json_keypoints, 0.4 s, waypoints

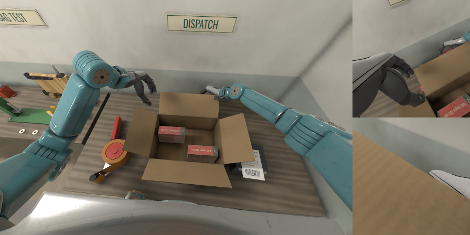R 625 -91 52, -6 43 -90, 95 31 8, 33, tips 14 22 124, 20 70 125, 4 71 125. L 481 133 226, -5 -39 -92, -100 3 4, 56, tips 15 -11 125, 21 -82 126, 4 -83 125. Base. Head 5 54. Camera 119 6 605, 58 5 -81, 8 -100 0
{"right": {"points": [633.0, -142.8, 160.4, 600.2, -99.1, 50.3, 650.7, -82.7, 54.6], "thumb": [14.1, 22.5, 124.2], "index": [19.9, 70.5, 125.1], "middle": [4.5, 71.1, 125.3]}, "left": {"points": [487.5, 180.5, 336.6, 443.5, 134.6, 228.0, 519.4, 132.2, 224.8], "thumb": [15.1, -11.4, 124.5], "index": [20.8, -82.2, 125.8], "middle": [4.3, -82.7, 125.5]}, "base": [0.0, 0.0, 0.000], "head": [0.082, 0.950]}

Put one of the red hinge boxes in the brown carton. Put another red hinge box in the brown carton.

{"right": {"points": [628.0, -116.8, 310.4, 604.6, -68.5, 201.4, 641.4, -58.3, 204.8], "thumb": [18.3, 56.7, 111.9], "index": [19.9, 46.6, 117.2], "middle": [4.9, 58.1, 121.0]}, "left": {"points": [486.5, 180.6, 337.2, 442.5, 134.7, 228.5, 518.7, 132.3, 225.5], "thumb": [15.1, -11.6, 124.5], "index": [20.8, -82.4, 125.8], "middle": [4.3, -82.5, 125.4]}, "base": [-0.1, -0.2, 0.000]}
